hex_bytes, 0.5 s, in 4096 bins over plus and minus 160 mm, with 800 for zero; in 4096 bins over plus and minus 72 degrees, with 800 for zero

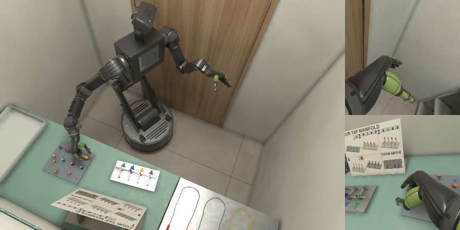R -468 1454 554, 64 69 -33, -45 -1 -89, 18, tips 15 23 124, 15 70 125, 7 43 74, -10 40 66, -21 39 60. L 382 1358 1008, 34 49 -80, -90 -9 -43, 96, tips 15 12 123, 21 -106 124, 4 -106 125, -13 -107 122, -28 -104 102. Base. Camera 1542, 3 86 50, 100 -3 0

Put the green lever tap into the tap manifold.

4B48AE59F9A780C682CF4800800800800800800800800800800800800800800800800800800800800800000800800800800800800800800800800800800800800800800800800
